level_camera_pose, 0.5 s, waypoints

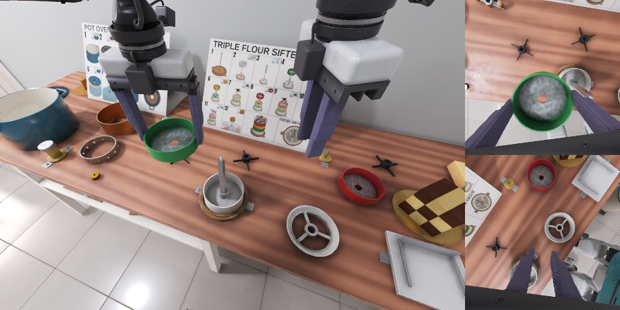R 135 225 235, 8 100 1, 11 0 -99, 32. L -131 268 299, -1 100 0, 100 1 -8, 111. Base. Camera 1287, 0 74 67, 100 0 0
R534556309508600501511500401032 L467567325499600500600501492111 B500500500

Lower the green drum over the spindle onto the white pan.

R555562317498600500480500402032 L492560318500600500600500492106
